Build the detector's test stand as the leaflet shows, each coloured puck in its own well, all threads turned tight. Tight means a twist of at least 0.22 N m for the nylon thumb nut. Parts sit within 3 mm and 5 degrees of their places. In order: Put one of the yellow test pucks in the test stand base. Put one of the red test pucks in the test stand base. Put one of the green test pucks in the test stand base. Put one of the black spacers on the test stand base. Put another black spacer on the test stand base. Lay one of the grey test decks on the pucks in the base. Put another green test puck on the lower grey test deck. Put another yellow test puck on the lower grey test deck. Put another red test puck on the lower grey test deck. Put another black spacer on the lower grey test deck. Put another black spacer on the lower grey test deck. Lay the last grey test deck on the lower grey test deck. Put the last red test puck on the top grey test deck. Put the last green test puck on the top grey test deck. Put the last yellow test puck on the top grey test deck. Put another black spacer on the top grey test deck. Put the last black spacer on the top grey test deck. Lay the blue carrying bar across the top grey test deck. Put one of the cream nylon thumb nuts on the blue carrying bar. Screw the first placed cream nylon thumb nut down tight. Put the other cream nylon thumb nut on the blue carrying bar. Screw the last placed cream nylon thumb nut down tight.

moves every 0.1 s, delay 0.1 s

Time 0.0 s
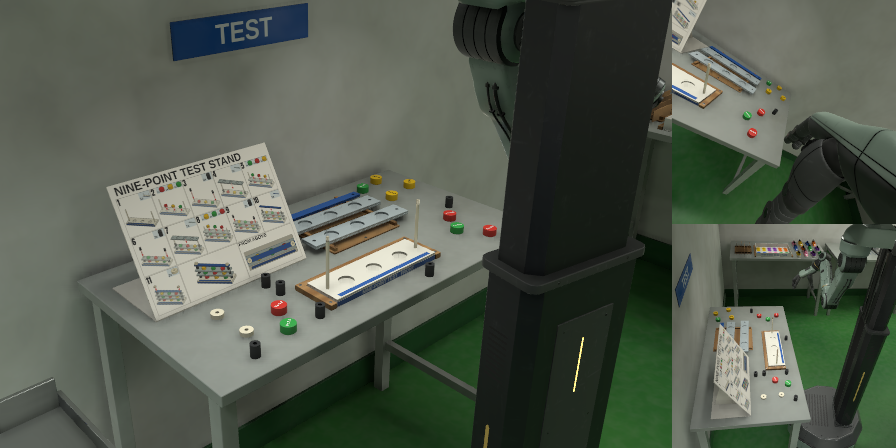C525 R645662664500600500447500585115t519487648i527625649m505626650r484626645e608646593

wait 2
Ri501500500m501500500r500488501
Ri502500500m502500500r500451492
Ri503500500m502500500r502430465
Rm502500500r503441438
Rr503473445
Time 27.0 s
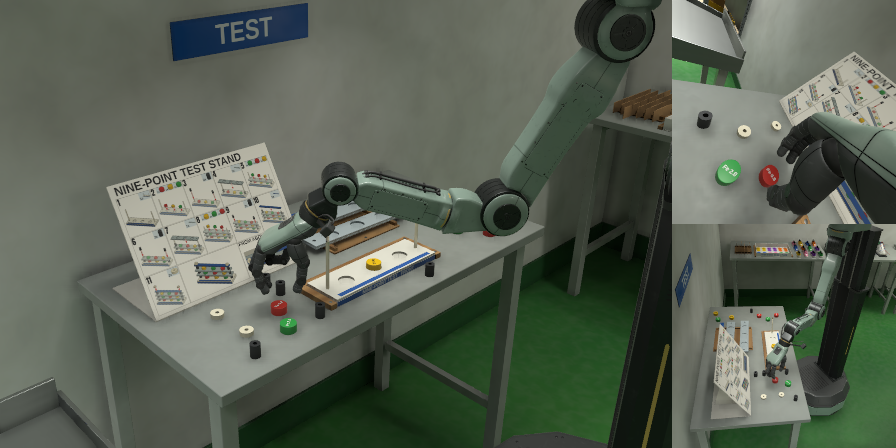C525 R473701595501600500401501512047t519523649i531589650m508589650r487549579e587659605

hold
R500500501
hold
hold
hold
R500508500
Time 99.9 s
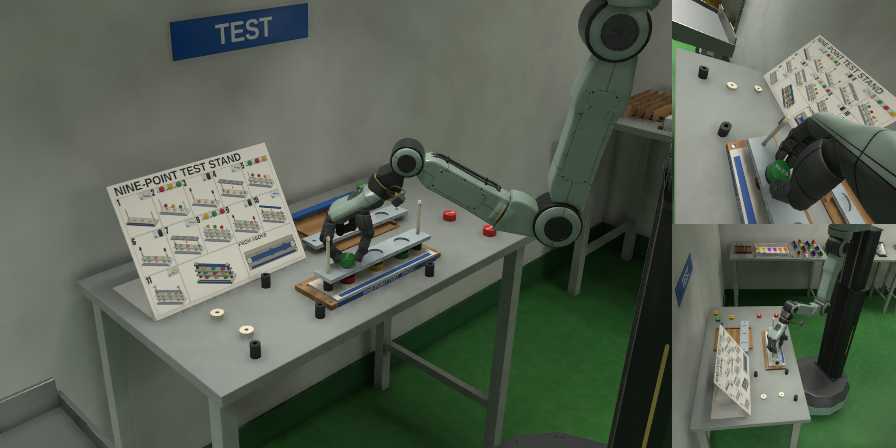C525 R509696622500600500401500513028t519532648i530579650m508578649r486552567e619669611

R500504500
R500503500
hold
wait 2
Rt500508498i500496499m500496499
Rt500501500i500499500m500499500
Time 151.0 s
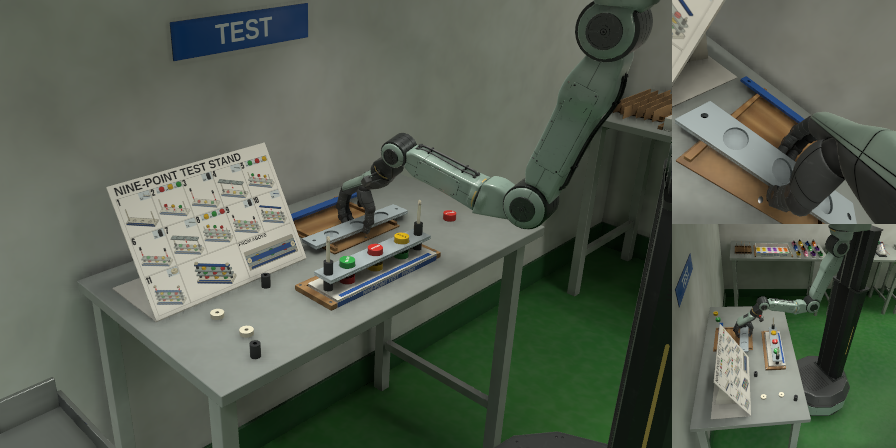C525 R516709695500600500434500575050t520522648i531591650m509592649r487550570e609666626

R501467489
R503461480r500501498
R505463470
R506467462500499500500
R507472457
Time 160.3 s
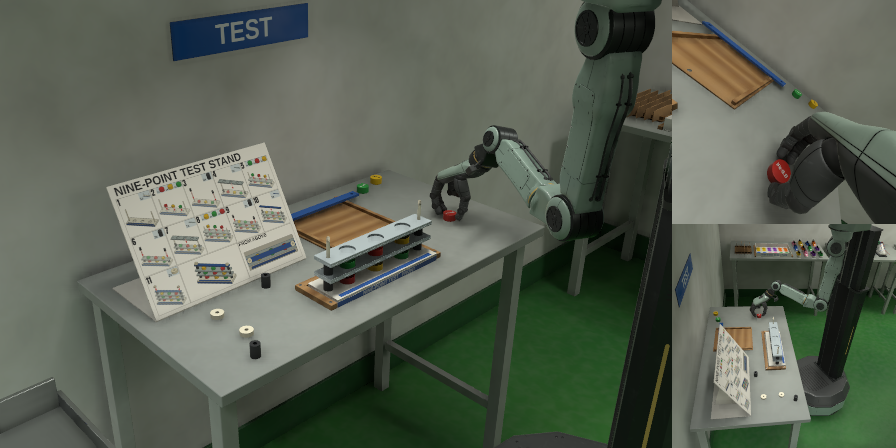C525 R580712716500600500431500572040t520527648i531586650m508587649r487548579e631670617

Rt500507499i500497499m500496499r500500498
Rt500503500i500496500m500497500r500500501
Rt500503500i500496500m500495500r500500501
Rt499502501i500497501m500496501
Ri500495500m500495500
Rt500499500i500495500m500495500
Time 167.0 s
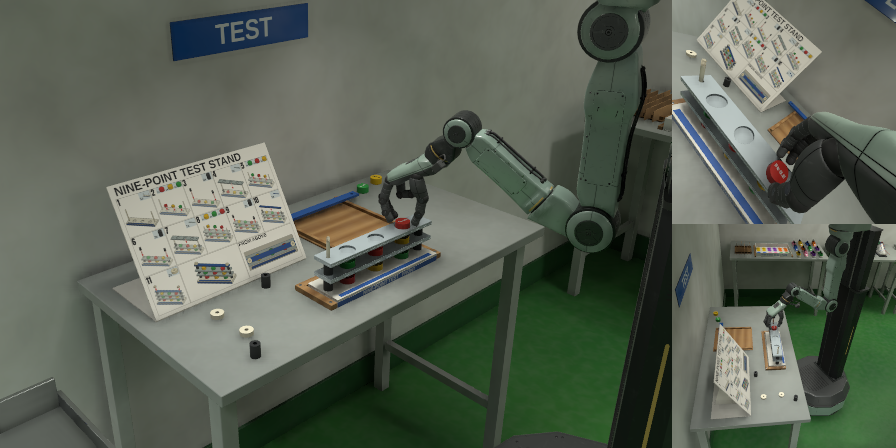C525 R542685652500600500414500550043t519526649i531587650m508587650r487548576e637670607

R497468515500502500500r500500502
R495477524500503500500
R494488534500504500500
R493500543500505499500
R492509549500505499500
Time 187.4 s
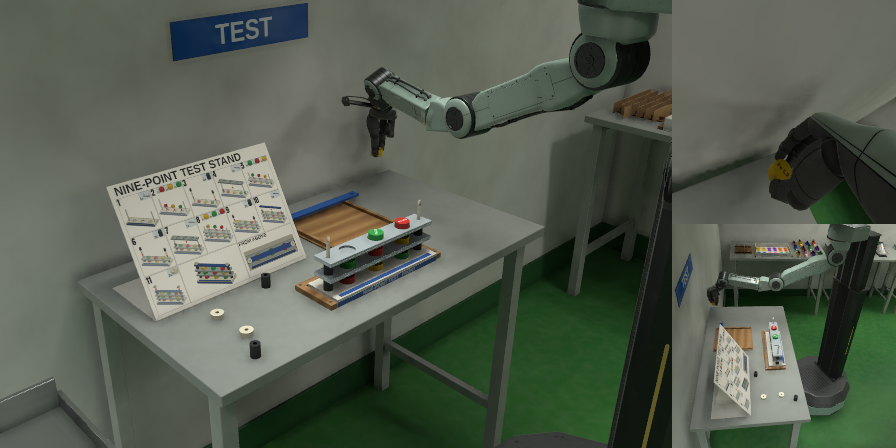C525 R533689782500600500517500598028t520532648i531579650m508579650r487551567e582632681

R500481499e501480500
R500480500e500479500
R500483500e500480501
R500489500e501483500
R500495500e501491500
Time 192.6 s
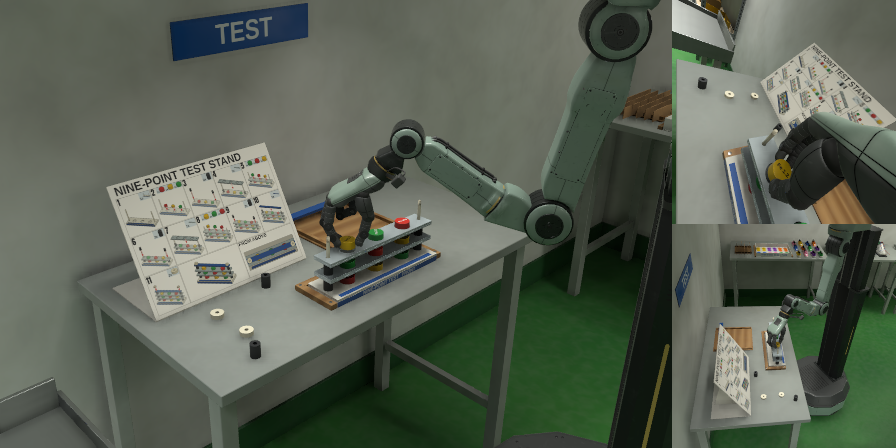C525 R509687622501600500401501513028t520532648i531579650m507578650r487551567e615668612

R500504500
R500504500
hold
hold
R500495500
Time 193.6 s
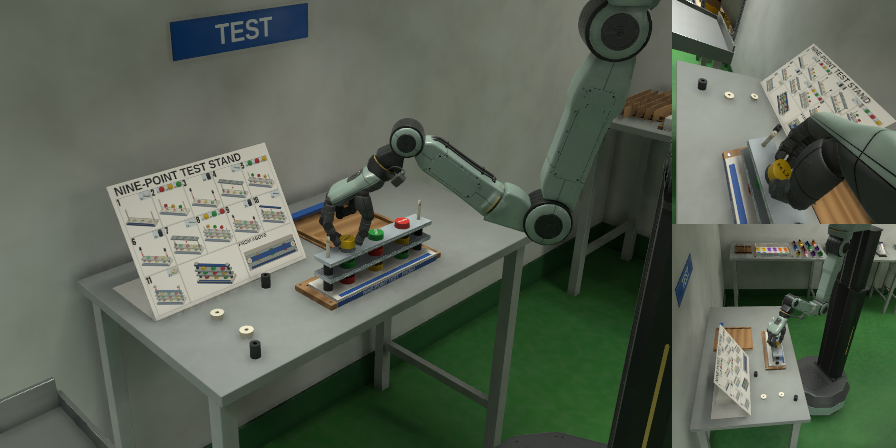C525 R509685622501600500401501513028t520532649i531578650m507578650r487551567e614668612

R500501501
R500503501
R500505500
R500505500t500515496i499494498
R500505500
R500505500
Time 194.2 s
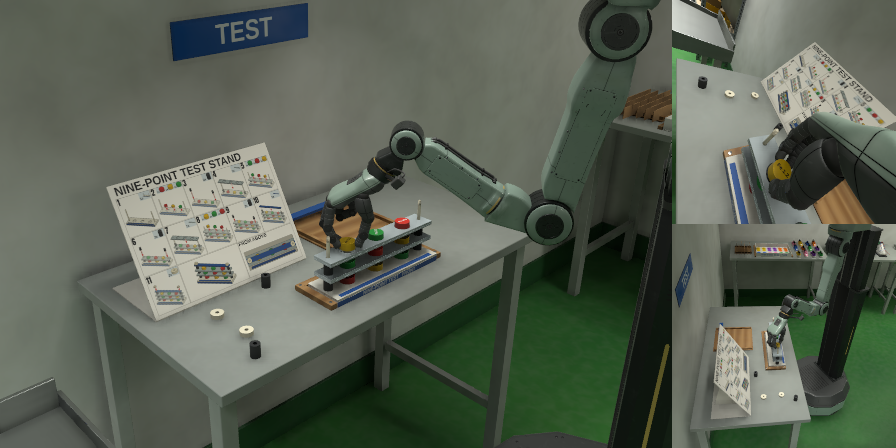C525 R509687622501600500401501513028t520532648i531579650m507578650r487551567e615668612

R500504500
hold
hold
R500495500
R500489500
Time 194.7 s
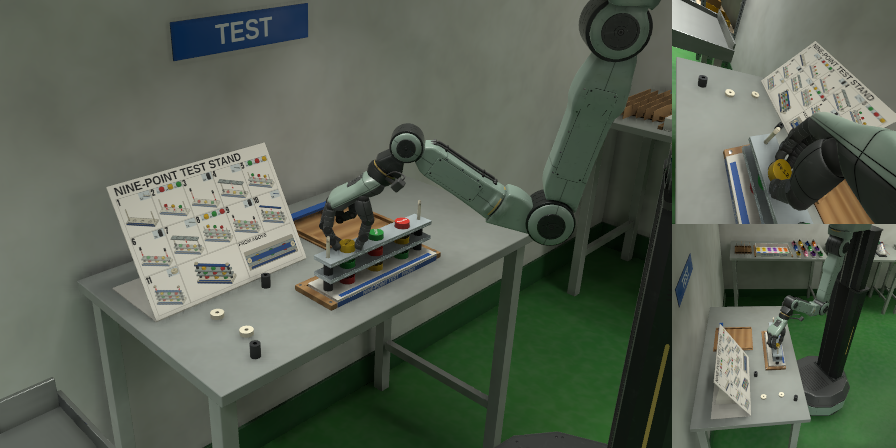C525 R509688622501600500401501513028t520532648i530579649m507578650r487551567e616668612

R500491500
hold
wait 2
R500501500
R500503500
R500505500
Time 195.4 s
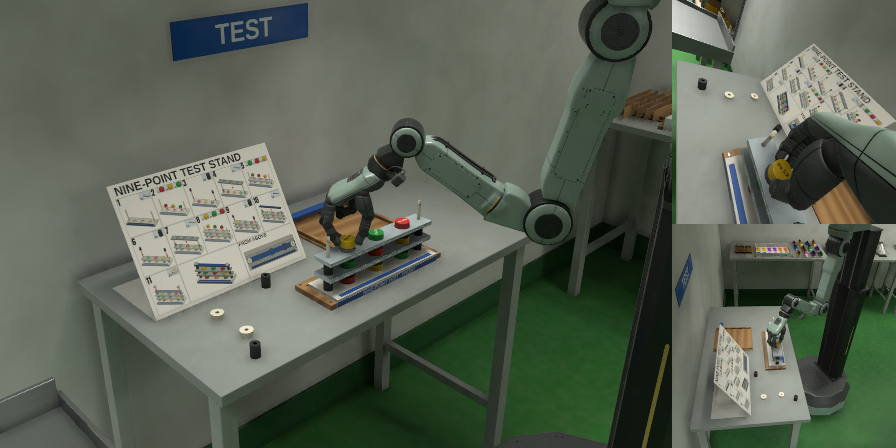C525 R509685622501600500401501513028t520532648i530579649m507578650r487551567e614668612

R500505500501499501500
R500505500
R500505500500500500500
R500504500
hold
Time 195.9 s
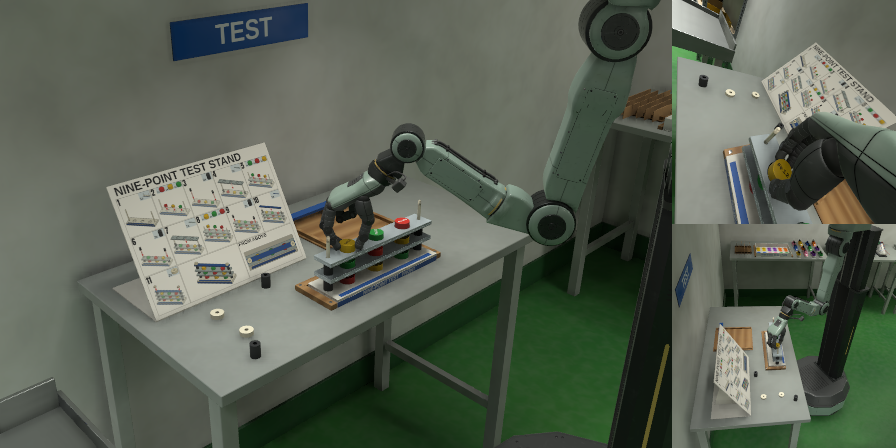C525 R509688622500600500401500512028t520532648i530579649m507578650r487551567e616668612

hold
R500495500
R500489500
R500491500
hold
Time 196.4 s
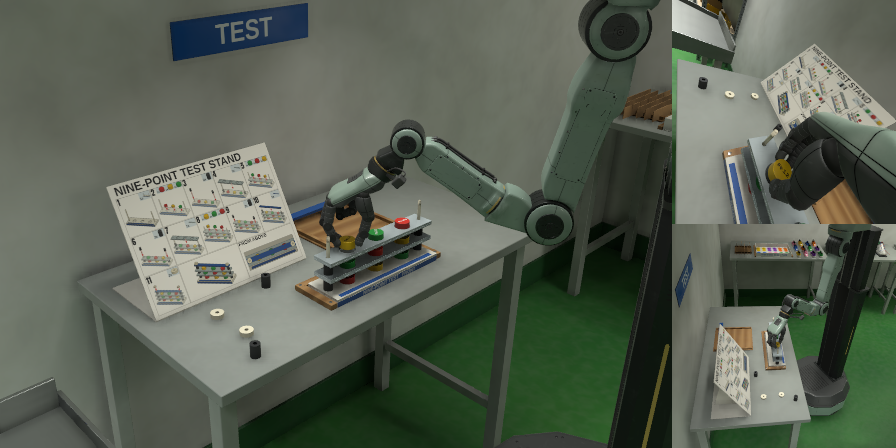C525 R509685622500600500401500512028t520532648i530579649m507578650r487551567e615668612

hold
Rt499514496i500494499
hold
R500502500
R500504500
R500505500
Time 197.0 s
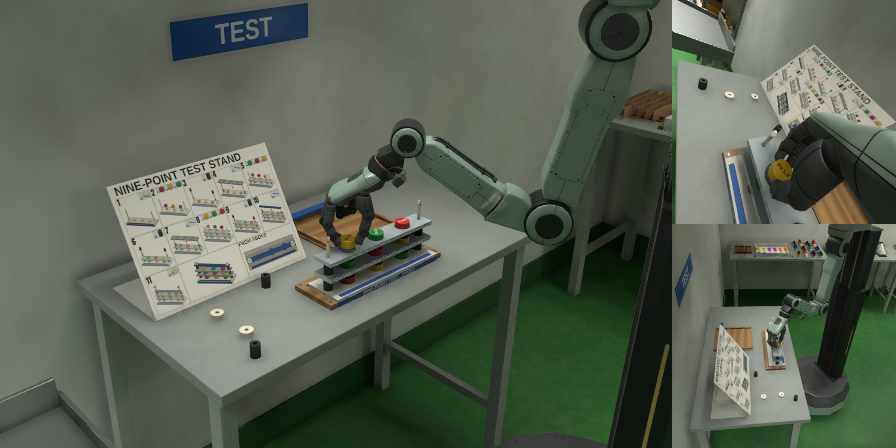C525 R509686622500600500401500512027t519532648i531578650m507579650r487551567e615668612

R500505500
R500504500
R500503500
Rt501514497
hold
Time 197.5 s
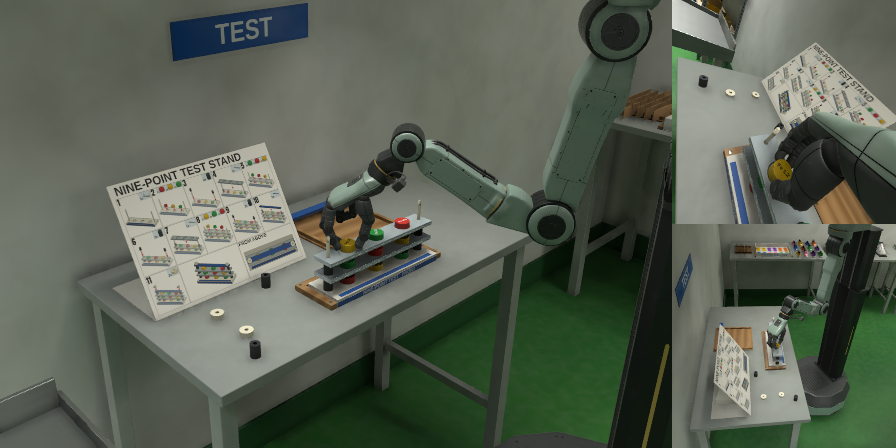C525 R509688622500600500401500512027t519532648i531578650m507579650r487551567e616668612

hold
Rt501510498i499496499m500495498
Rt500502500i500499500m500499500
Rt500499500i500501500m500501500
hold
Ri500501500m500501500
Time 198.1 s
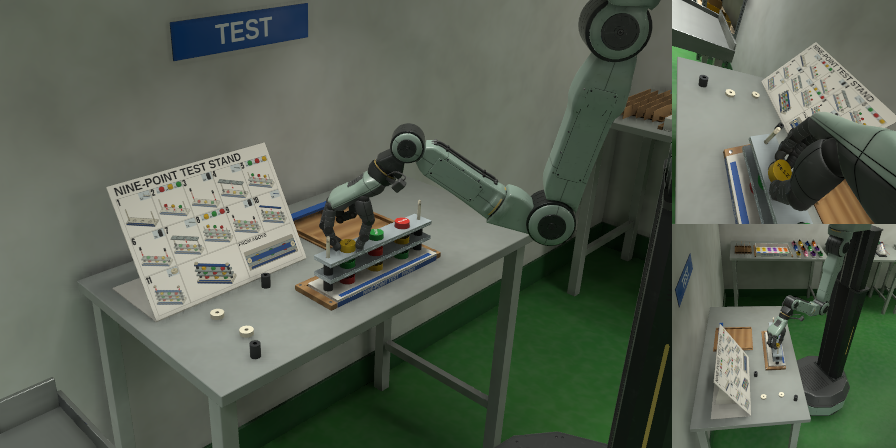C525 R509688622500600500401500512030t519530649i531579650m507580650r487551567e616668612

Rt500499500i500501500m500501500
Rt500497500i500504500m500504500
Rt500495500i500505500m500505500
Rt500497500i500505500r500499502
Rt501500500r500498506
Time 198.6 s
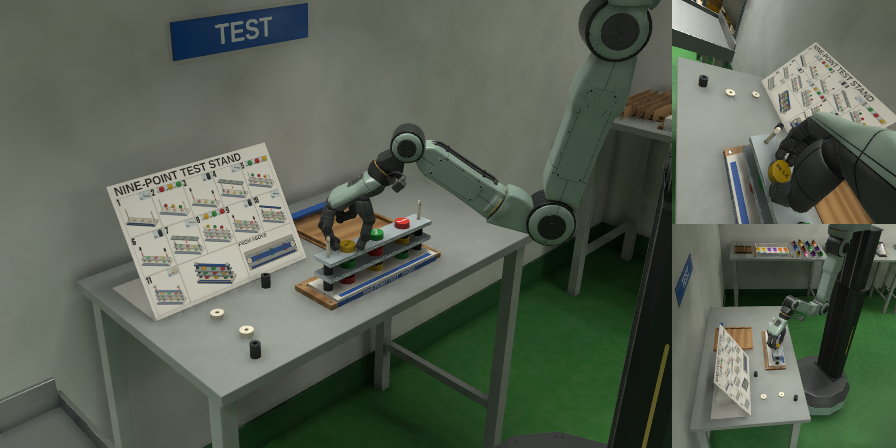C525 R509688622500600500401500512037t518527648i531583650m507584650r487551567e616668612

R500497500
R500487500
R499476499m501500500r500499504
R498465498r500499505
R497460495i499500500r500499505
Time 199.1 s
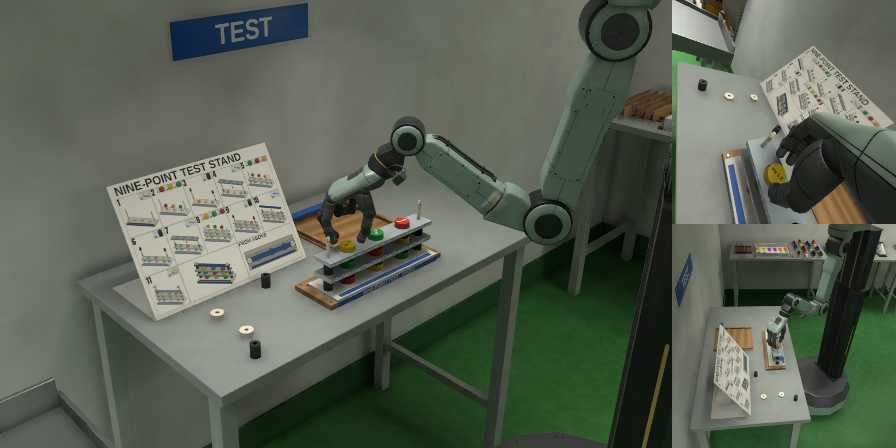C525 R509682622500600500401500512040t519527648i531586650m508586650r487549574e613668612

R492465489500499500500
R487477482500498500500t500502500i500497500m500497500r500500502
R482491474500498499500i500499500m500498500
R477503467500498499500t500499500m500499500
R474513462500498500500t500502500i500498500m500499500
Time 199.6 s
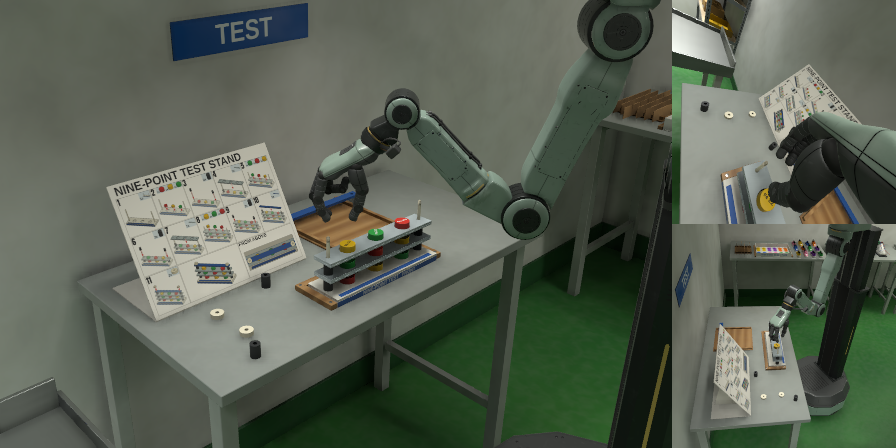C525 R502668612500600500401500510036t519529648i531584650m508584650r487548579e599664610

R473518461499498501500t500504499i500497499m500497499
R473520461499498501500t500499500i500499500m500499500
R473520461500498501500t500499500
R473521460500497501500t500504500i500498500m500498500r500500499
R472521460t500501500i500499500m500501500r500500501
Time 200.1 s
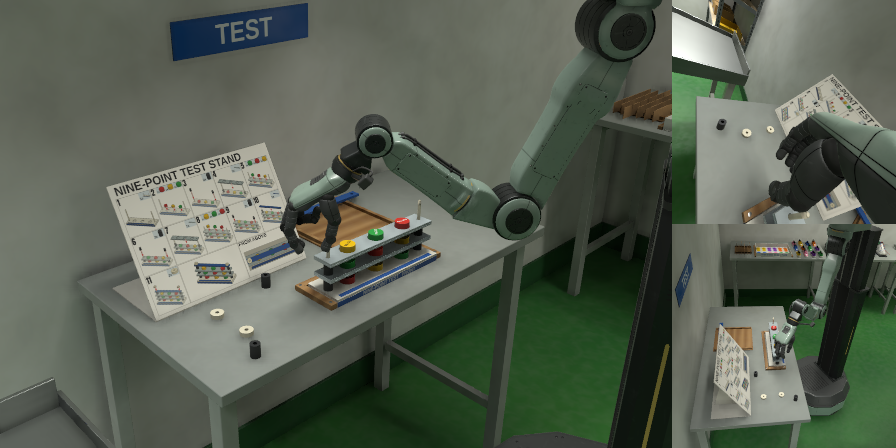C525 R487678590501600501400501506035t519529648i531583650m508582650r487548579e591660603

R472521460499498501500i500501500
R473520461499498501500i500501500m500501500r500500501
R474520462499498501500
R475519464500498501500
R477518468500498501500
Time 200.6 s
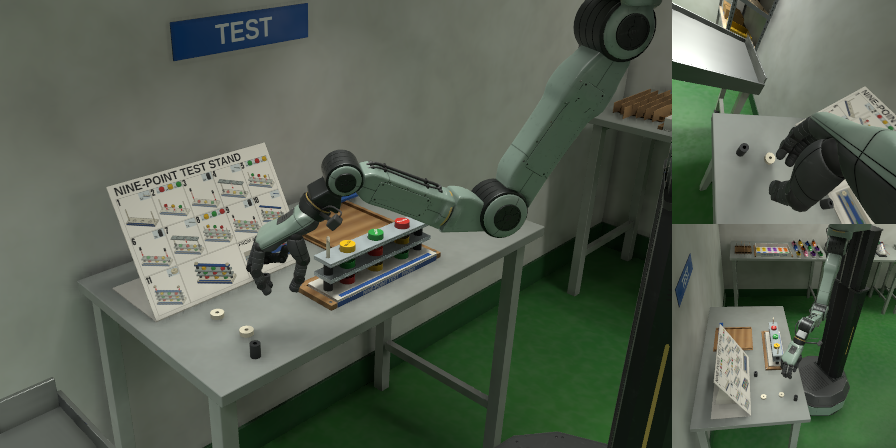C525 R473688571501600500400501502033t519530648i531583650m508583650r487548580e583655596

R481517472499498502500
R485516478
R489514485
R493512492
R497509496
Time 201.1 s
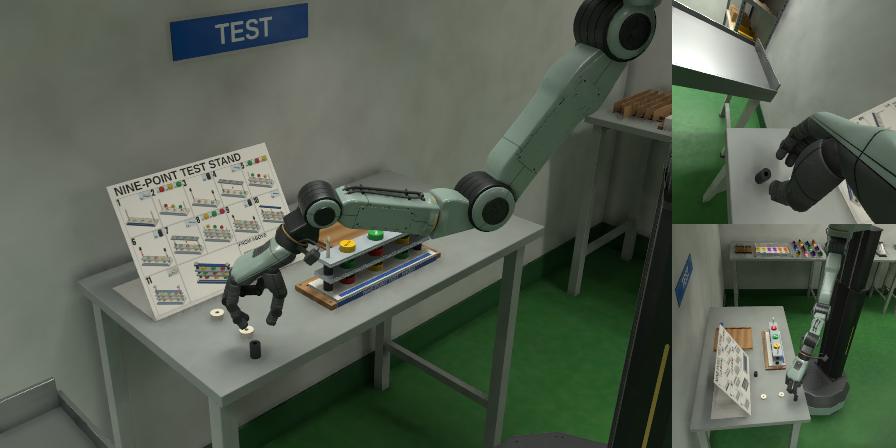C525 R464697556501600500400501500033t519530648i531582650m508582650r487548580e575649589

R499505499500499500500
hold
hold
hold
R500509500
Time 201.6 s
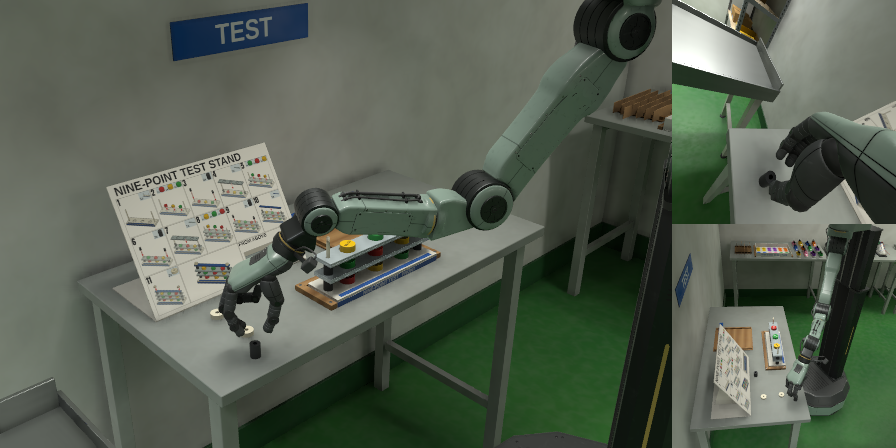C525 R463700555500600500400500499033t519530648i531582650m508582650r487548580e574648589

R500516500
R501518500
R500516500i500499500m500498500
R500513500i500501500m500499500
R500508500t501505499i500498499m500497499r500500498
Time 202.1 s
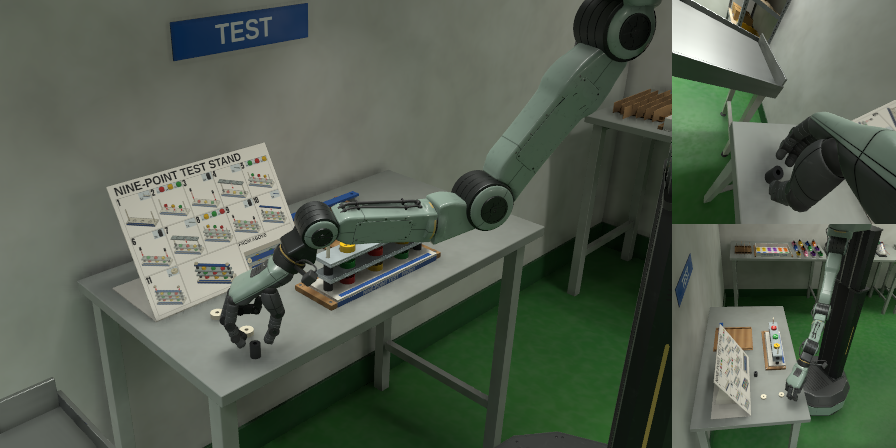C525 R463707555501600500400501499033t519530648i531582650m508582650r487548580e574648589

R501504501t500502500i500498500m500499500r500500499
Rt500502500i500499500m500498500
R500500500t500506499i499497500m500496499r500501498
Rt500500501i500499500m500499500r500500501
Rt500502501i500496501m500497501
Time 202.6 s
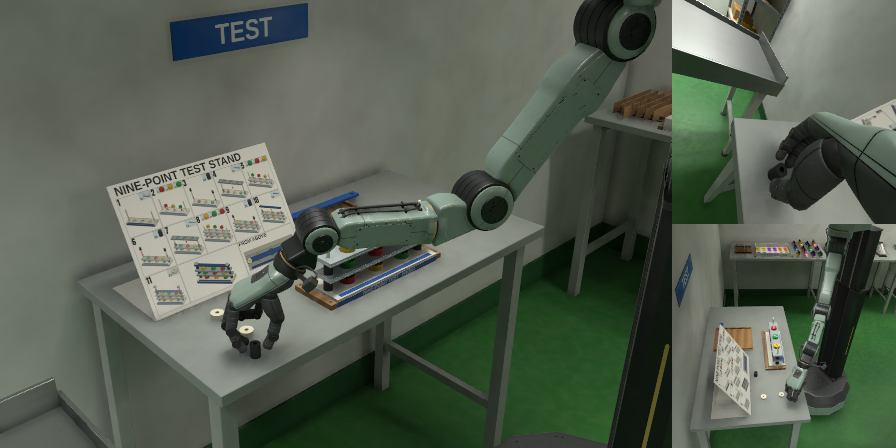C525 R463709555500600500400500499027t520534648i531580649m508578649r487548579e574648589

Rt500504501i501494501m500494501
Rt500509500i500491500m500495500
Rt500504500i500494500m500494500
Rt500499500m500499500
Rt501505498i499497498m500497498r500500499
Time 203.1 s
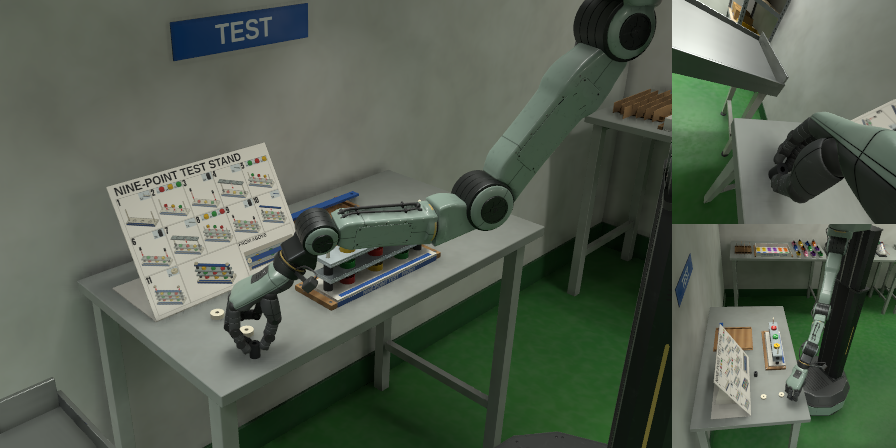C525 R463709555500600500400500499014t520539649i531573650m508573650r487548580e574648589

Rt501512496i499495498m500495497r500500496
Rt501516495i499494497m500494497
Rr500500496
Rt501511497i499494498m499495498r500500497
Rt501508498i499496499m499496499r500500497
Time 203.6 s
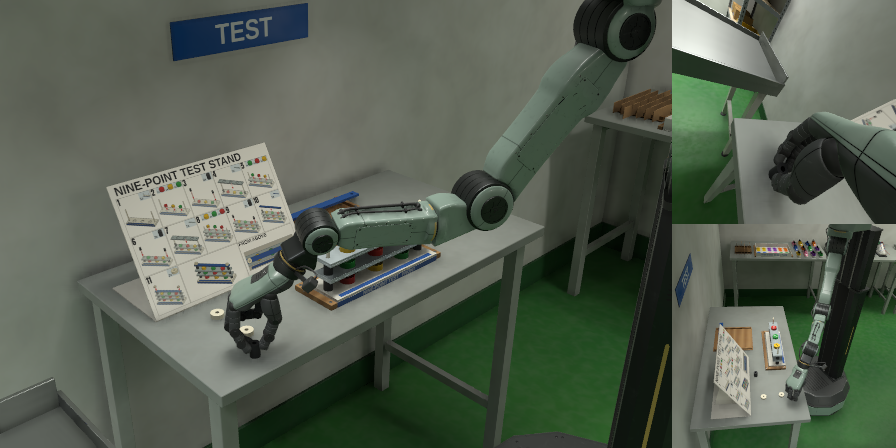C525 R463709555500600500400500499012t520541648i531572649m508571649r487548575e574648589

Rr500500497
R500498500r500501497
R501489502t500508498i499495499r500501497
R503480505
R508473513500501500500r500501497
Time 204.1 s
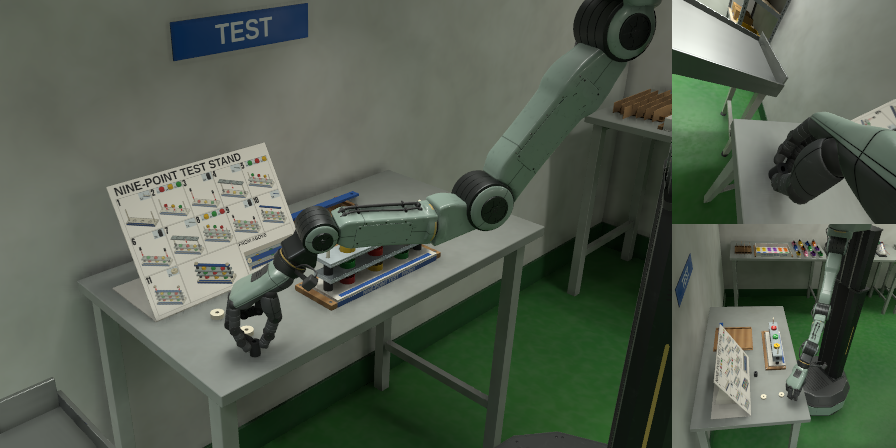C525 R463706556500600500400500499012t520541648i531572650m508571650r487549570e575649589

R514469522t500509497
R519469530500501500500t500511497i499494498m500495498r500501498
R521471535t501512496m500494497r499502499
R522474537t501513496i499493498
R523475538m500493497
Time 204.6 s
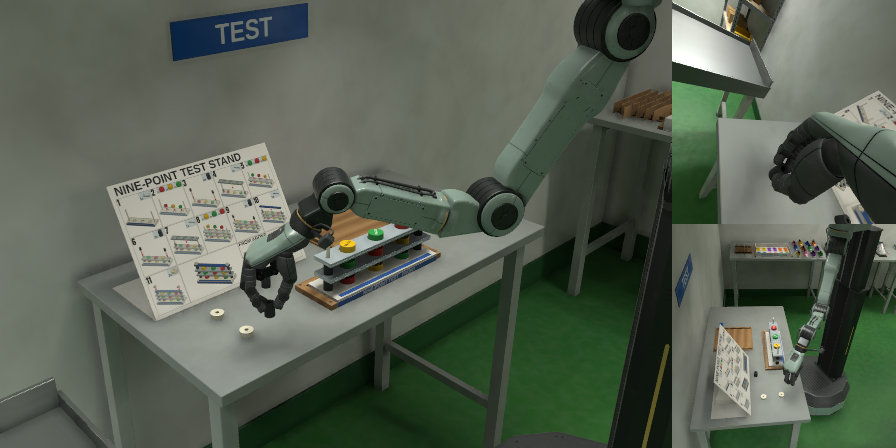C525 R471691568499600500400499500011t520541648i531571650m508571650r486551567e582655595

R523475538500501499500t501513496
R523475538
R523475538
R523475538501501499500
R523476537
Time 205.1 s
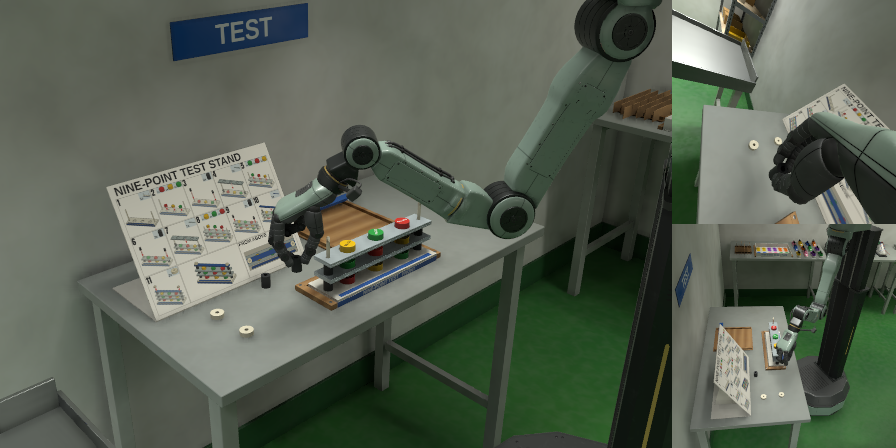C525 R484677589499600499400499501011t520541648i531571650m508571649r486552567e590660604

R521478535
R519482532500501499500
R518487529
R514496524
R510504517
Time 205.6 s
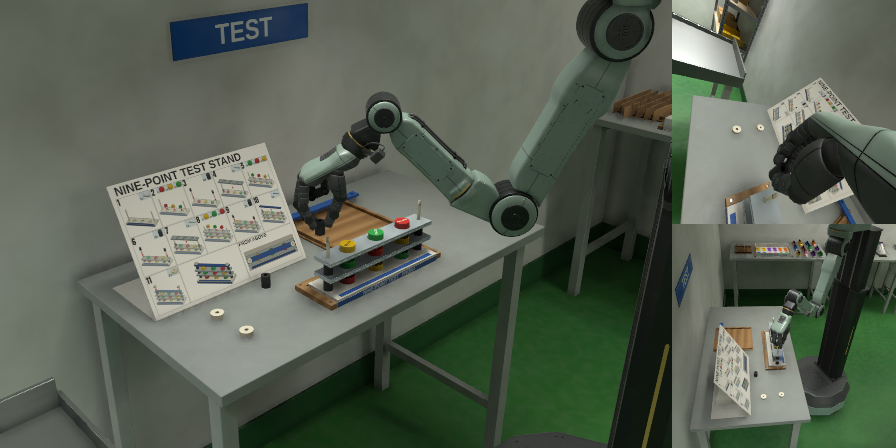C525 R495667607499600500400499503011t520541648i531571650m508571649r486552567e594662610

R506509509t501511497m500495498
R502509504t500509498i499495499
R500506501
Ri499495498m500496498
hold
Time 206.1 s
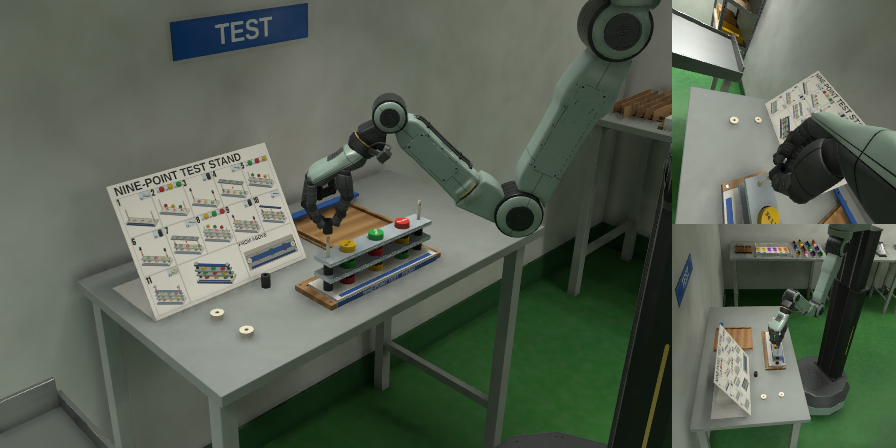C525 R498670612500600500400500503012t519540648i531571650m508571649r486552567e598663612

hold
R500501500
R501503500498500500500
R501505500497500501500
R501505500498500501500
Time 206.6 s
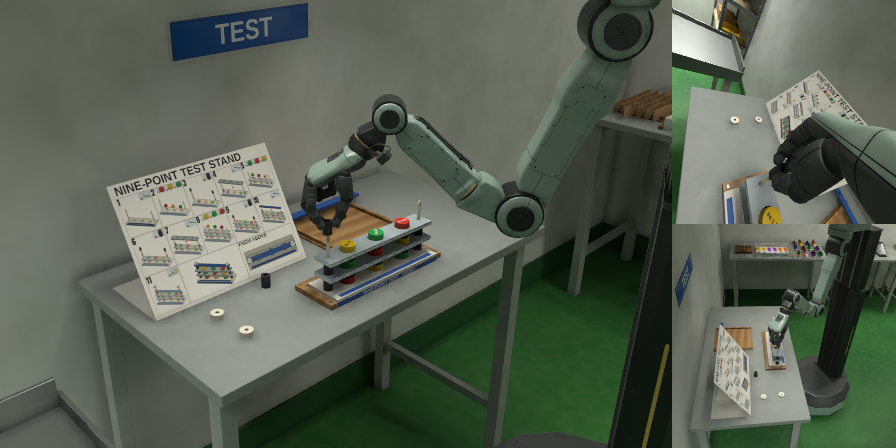C525 R498670612500600499400500503012t519540648i531571650m508571649r486552567e598663612

R501505500
R500504500
R499504500
hold
hold
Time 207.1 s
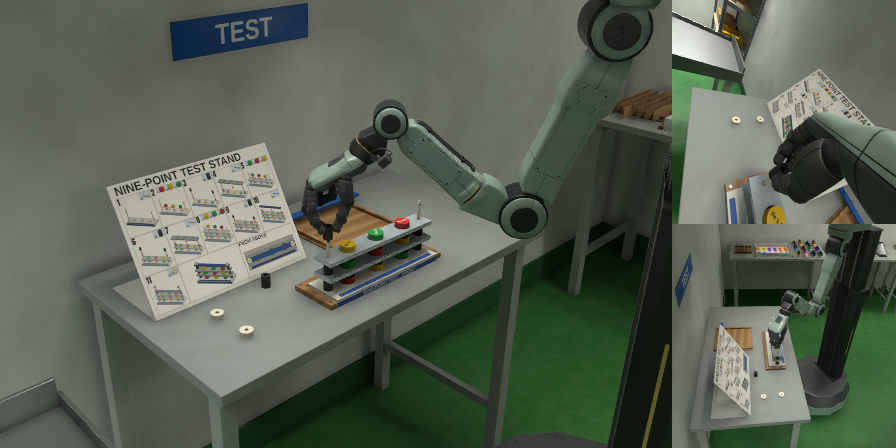C525 R498673612499600497400499503012t519540648i531571650m508571649r486552567e600664612

R500501500
R500509500
R501518500
R500522500
R500520500t502510497m500496499
